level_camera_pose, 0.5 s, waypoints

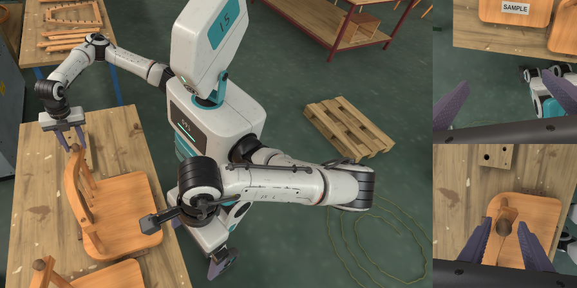R -453 791 657, 0 100 0, 93 0 38, 46. L 6 592 224, 0 100 0, -62 0 78, 128. Base. Camera 1111, 7 74 67, 100 -9 0
R387698414500600500593500538046 L501648306500600500438500578128 B500500500

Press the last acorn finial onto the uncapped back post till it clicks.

R387689415500600500593500538046
